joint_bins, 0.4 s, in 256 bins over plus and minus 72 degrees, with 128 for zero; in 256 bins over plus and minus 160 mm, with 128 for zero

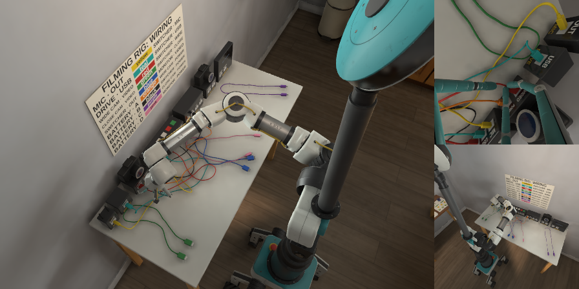R joints 111 6 -110 73 -96 65 -113, 692 116 46, 42 3 -90, 90 6 43, 16, tips 0 -29 167, 5 4 199, -8 2 200. Torso joints 246. Base. Camera 146 500 1367, 25 -47 -85, -88 -47 0

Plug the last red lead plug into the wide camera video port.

128 128 128 130 128 128 129 19 128 128 128 132 116 126 130 118 125 128 128 128 128
